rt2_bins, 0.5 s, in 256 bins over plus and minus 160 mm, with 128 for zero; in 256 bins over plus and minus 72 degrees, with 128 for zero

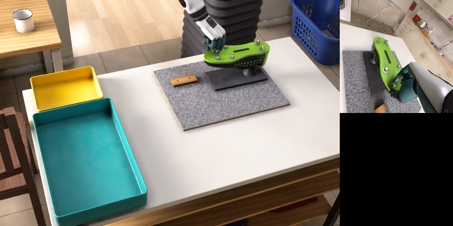R 529 -415 1011, 0 0 -100, 83 56 0, 11, tips 15 28 125, 15 66 125, 6 43 74, -10 40 66, -21 39 59. Base. Camera 1707 -1240 2097, -62 34 -71, 45 89 4

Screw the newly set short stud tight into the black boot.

0 128 129 128 128 128 128 225 128 128 128 128 128 128 128 128 128 128 128 128 128 128 128 128 128 128
